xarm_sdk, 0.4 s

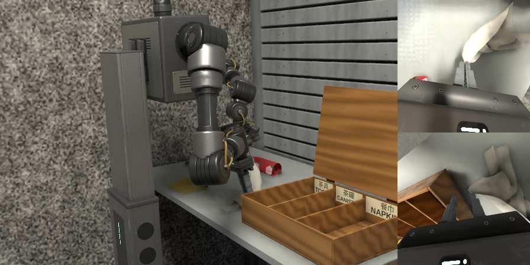R 239 -200 94, 17 -18 -97, 20 97 -14, 30. L 369 -38 140, 19 -13 -97, -97 13 -21, 2. Base. Camera -636 -1492 639, 46 86 -21, 87 -48 -6
right.set_servo_cartesian([239.5, -199.5, 93.8, -171.6, 11.5, 170.2])
right.set_gripper_position(233)
left.set_servo_cartesian([369.1, -38.0, 139.7, -168.0, -6.1, -98.9])
left.set_gripper_position(13)
base.move(0.0, 0.0, 0.0)

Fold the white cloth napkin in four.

right.set_servo_cartesian([239.3, -199.7, 93.8, -171.6, 11.5, 170.2])
left.set_servo_cartesian([369.9, -13.7, 147.1, -168.1, -6.0, -98.9])
left.set_gripper_position(0)
